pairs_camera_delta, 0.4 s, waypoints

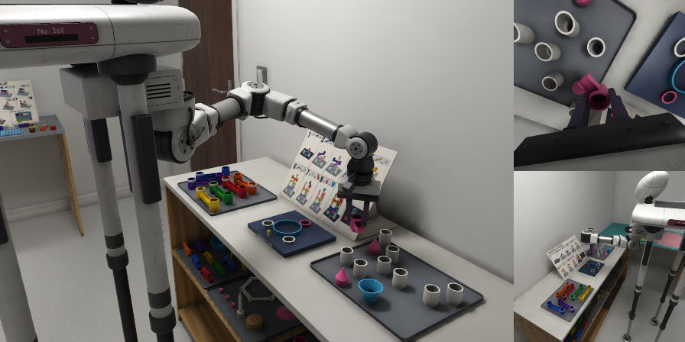R 285 141 1195, 2 94 35, -94 -10 33, 33. Base. Camera 662, -2 -94 -35

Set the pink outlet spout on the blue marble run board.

position x=-48 y=-13 z=+48 rotation rx=+0.8 ry=+24.0 rz=+9.5 grip=-5 | base forward=+0 left=+0 turn_left=+0.0
